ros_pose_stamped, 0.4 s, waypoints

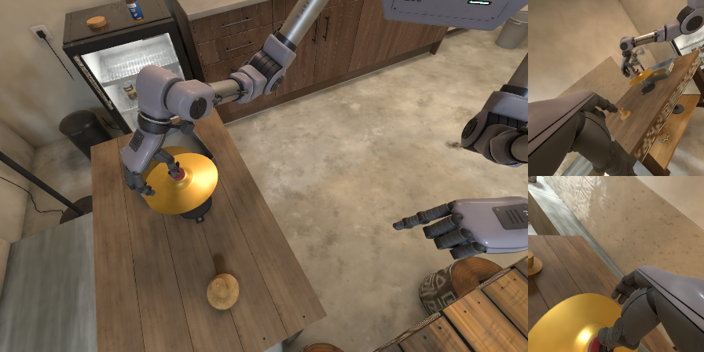R 601 -481 977, 0 0 -100, 95 -33 0, 51, tips 18 12 125, 23 78 125, 5 78 125, -14 78 122, -35 79 109. L 528 84 1026, 15 -33 -93, -37 86 -36, 71, tips 15 12 123, 26 -104 125, 5 -44 74, -11 -40 66, -27 -37 60. Base. Camera 789 -79 1448, -51 -30 -81, -43 90 -7
right_pose: {position: {x: 0.6013, y: -0.4815, z: 0.9768}, orientation: {x: -0.814, y: -0.581, z: 0.002, w: 0.001}}
right_gripper: {position: 0.0511}
right_thumb: {thumb_x: 0.0180, thumb_y: 0.0120, thumb_z: 0.1248}
right_index: {index_x: 0.0233, index_y: 0.0783, index_z: 0.1252}
right_middle: {middle_x: 0.0050, middle_y: 0.0778, middle_z: 0.1254}
right_ring: {ring_x: -0.0136, ring_y: 0.0780, ring_z: 0.1216}
right_little: {little_x: -0.0347, little_y: 0.0787, little_z: 0.1095}
left_pose: {position: {x: 0.5280, y: 0.0845, z: 1.0259}, orientation: {x: -0.198, y: 0.963, z: -0.178, w: 0.041}}
left_gripper: {position: 0.0709}
left_thumb: {thumb_x: 0.0150, thumb_y: 0.0119, thumb_z: 0.1231}
left_index: {index_x: 0.0258, index_y: -0.1043, index_z: 0.1248}
left_middle: {middle_x: 0.0050, middle_y: -0.0437, middle_z: 0.0742}
left_ring: {ring_x: -0.0113, ring_y: -0.0402, ring_z: 0.0662}
left_little: {little_x: -0.0270, little_y: -0.0374, little_z: 0.0597}
base: {forward: 0.0000, left: 0.0000, turn_left: 0.000}

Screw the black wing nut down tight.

right_pose: {position: {x: 0.5847, y: -0.5021, z: 0.9761}, orientation: {x: -0.814, y: -0.581, z: 0.003, w: -0.002}}
right_gripper: {position: 0.0451}
right_thumb: {thumb_x: 0.0138, thumb_y: 0.0177, thumb_z: 0.1238}
right_index: {index_x: 0.0235, index_y: 0.0785, index_z: 0.1252}
right_middle: {middle_x: 0.0050, middle_y: 0.0779, middle_z: 0.1253}
right_ring: {ring_x: -0.0137, ring_y: 0.0774, ring_z: 0.1217}
right_little: {little_x: -0.0349, little_y: 0.0786, little_z: 0.1095}
left_pose: {position: {x: 0.5280, y: 0.0837, z: 1.0257}, orientation: {x: -0.198, y: 0.963, z: -0.178, w: 0.041}}
left_thumb: {thumb_x: 0.0149, thumb_y: 0.0118, thumb_z: 0.1235}
left_index: {index_x: 0.0263, index_y: -0.1052, index_z: 0.1248}
left_middle: {middle_x: 0.0050, middle_y: -0.0437, middle_z: 0.0743}
left_ring: {ring_x: -0.0113, ring_y: -0.0402, ring_z: 0.0663}
left_little: {little_x: -0.0272, little_y: -0.0372, little_z: 0.0591}
base: {forward: 0.0000, left: -0.0002, turn_left: 0.000}
